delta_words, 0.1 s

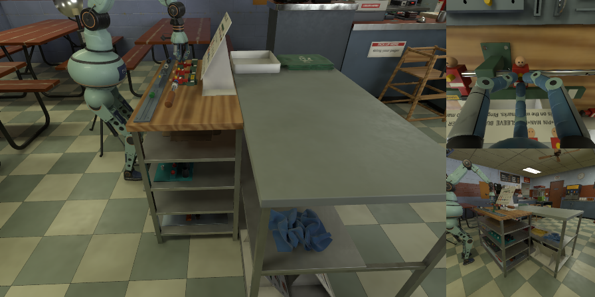R -245 393 1501, 0 100 1, 47 -1 88, 10, tips 0 -14 147, 11 6 146, -10 6 146. Base. Camera 1332, 0 56 83, 100 0 0

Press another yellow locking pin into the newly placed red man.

R right 1 open 7t500498501i503502501m496502501 B500500500
